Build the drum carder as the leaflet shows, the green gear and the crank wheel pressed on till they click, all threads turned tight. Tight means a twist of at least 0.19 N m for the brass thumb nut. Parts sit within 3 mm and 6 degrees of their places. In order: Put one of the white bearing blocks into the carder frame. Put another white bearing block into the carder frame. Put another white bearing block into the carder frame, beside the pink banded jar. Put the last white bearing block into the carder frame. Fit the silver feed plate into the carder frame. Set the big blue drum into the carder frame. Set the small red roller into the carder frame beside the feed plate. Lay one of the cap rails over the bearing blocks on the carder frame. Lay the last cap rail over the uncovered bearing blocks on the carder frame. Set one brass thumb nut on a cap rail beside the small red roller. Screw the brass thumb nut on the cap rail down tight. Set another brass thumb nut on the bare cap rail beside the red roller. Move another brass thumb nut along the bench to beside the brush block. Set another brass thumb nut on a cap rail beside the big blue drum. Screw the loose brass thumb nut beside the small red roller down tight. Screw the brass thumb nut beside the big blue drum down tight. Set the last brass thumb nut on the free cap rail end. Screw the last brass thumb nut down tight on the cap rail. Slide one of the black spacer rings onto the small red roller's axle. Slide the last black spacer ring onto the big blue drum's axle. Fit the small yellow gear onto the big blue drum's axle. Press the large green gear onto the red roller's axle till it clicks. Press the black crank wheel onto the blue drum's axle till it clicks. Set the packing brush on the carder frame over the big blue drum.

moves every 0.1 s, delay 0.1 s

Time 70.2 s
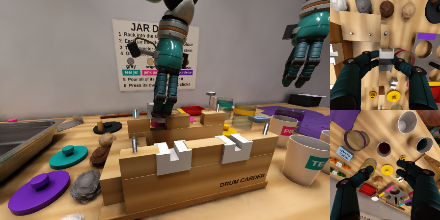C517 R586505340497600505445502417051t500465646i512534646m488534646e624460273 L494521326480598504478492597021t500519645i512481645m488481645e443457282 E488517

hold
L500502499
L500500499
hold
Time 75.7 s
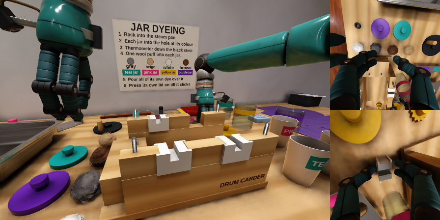C517 R532550349499596471498471404041t500471646i512529646m488529646e575483304 L458514308484599503477493597036t500527645i512474646m488474647e403450269 E488517

Rt500504500i500496500m500496500
Rt500505500i500495500m500495500
Rt500505500
Rt500505500i500495500m500495500
Rt500505500i500495500m500495500
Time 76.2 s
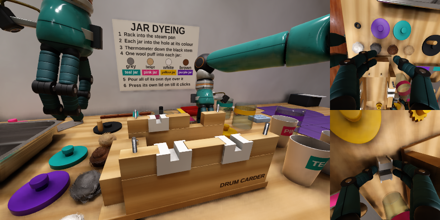C517 R532550349499596471498471404031t500476646i512524646m488524646e575483304 L458514308484599503477493597036t500527645i512474646m488474647e403450269 E488517

Rt500505500i500495500m500495500
Rt500505500i500495500m500495500
Rt500506498i500496499m500496499
Rt500518492i500487495m500487495
Rt500528486i500479491m500479491
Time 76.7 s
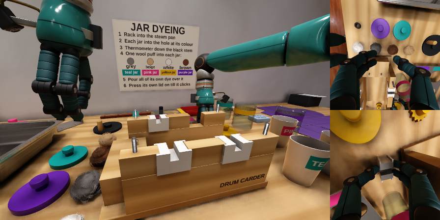C517 R532550349499596471498471404024t500479646i512520647m488520647e575483304 L458514308484599503477493597036t500527645i512474646m488474647e403450269 E488517

Rt500530484i500477490m500477490
Rt500530484i500477490m500477490
Ri500477491m500477491
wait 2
R500484500 Lt500509501i500491501m500491500
